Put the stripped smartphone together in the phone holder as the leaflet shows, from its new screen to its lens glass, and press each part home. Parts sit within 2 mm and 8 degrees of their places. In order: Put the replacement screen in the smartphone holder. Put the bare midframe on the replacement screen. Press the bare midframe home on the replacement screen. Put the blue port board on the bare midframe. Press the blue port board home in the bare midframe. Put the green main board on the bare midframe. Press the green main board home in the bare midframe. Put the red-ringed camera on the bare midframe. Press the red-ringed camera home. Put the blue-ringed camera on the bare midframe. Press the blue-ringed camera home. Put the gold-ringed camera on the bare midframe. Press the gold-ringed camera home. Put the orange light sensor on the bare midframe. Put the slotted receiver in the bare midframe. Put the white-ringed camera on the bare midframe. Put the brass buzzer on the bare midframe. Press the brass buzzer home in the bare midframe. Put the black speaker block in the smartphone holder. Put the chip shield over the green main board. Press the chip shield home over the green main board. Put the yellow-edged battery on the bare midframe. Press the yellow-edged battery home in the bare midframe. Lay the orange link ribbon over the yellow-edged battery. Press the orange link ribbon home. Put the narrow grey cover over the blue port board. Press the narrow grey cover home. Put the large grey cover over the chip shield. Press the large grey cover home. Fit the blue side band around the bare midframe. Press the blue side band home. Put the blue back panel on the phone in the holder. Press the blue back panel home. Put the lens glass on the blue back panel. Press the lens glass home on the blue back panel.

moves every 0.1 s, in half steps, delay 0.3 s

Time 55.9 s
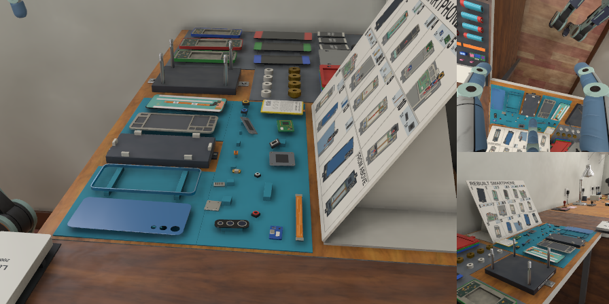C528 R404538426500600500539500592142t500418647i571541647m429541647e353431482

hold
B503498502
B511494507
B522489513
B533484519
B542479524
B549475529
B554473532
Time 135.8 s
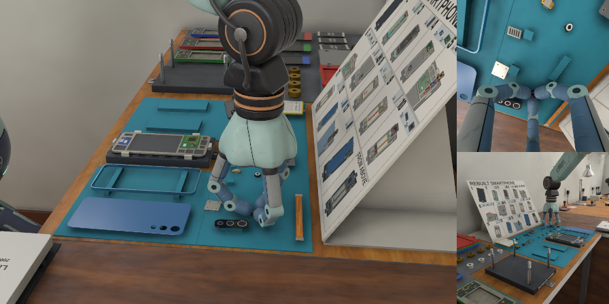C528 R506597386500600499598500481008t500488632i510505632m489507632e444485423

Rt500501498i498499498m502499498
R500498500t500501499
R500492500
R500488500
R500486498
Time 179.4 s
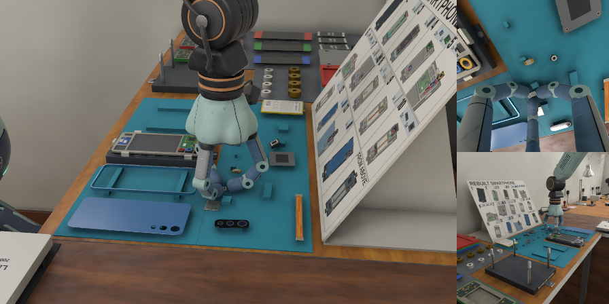C528 R495597402500600500551500414012t500485632i512507632m488507632e438474431

R500498500
R500492500
R500486500
R500486500m501498499
R500490500
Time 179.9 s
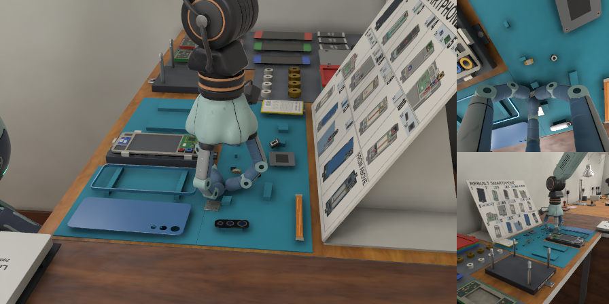C528 R495597402500600500551500414009t500486632i510506631m490507632e438474431

hold
R500498498
hold
R500500500
hold
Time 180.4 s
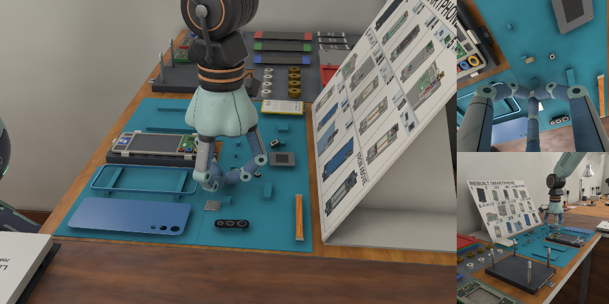C528 R494594402500600500551500414009t500486632i510506631m490507632e437473432

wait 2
R497494509500488500500
R496488521500474500500
R492484536500454500500
R488486549500436500500
R486488557500424500500
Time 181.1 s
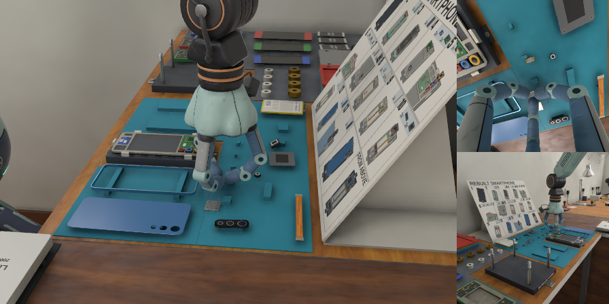C528 R494594403500600500553500415009t500486632i510506631m490507632e437472432

R486490559500420500500
R486494559500420500500
R486496559500418502500
R486498557500422502500
R487502553502430500500
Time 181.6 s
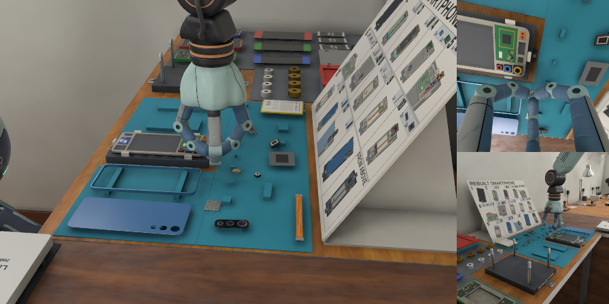C528 R491590416500600499592499460009t500486632i510506631m490506632e433467439

R489506541502446500500
R494508525500464500500
R498506511500482500500
R498504502
R500504500
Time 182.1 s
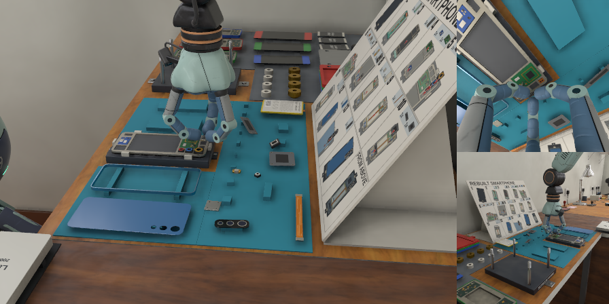C528 R488590430500600500596500527009t500486632i510506631m490506632e430463445

R500504500
hold
hold
hold
hold
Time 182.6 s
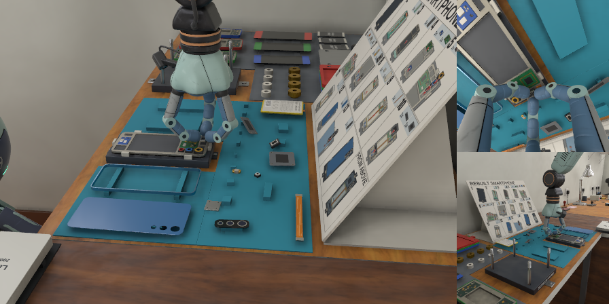C528 R487592432500600500594500534009t500486632i510506631m490506632e431464445

Rt500502500m501497499
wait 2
R500502500
hold
R500504500
R500504500
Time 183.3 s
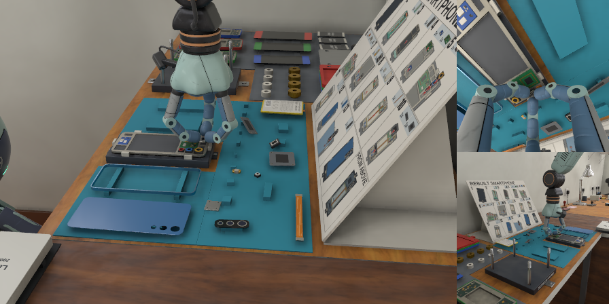C528 R487592432500600500594500534009t500486633i509506631m489506632e431464445

R500504500
hold
hold
hold
hold
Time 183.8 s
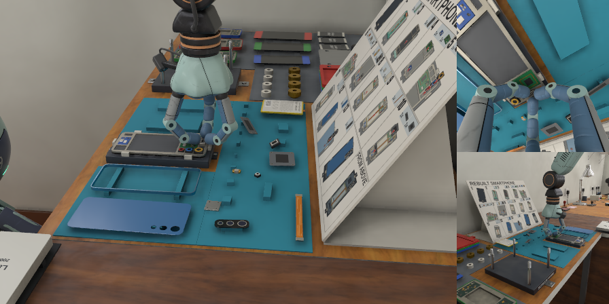C528 R487593432500600500594500534009t500486633i509506631m489506632e431464445

Rt500501499m501499499
Rt500500501m501500500
R500498500t500498500i501501500m499501500
R500494500
R502492500i502501500m498501500
R502490500t500500499i502501501
R500492500i502501501
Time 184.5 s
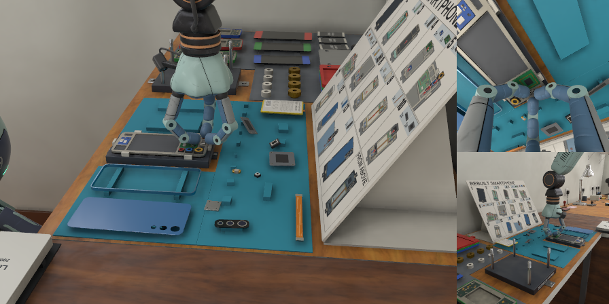C528 R487592432500600500594500534010t500485633i510506631m489506632e431464445

Rt500501500i502501501m499500501
hold
hold
hold
hold
R489502506508500511500
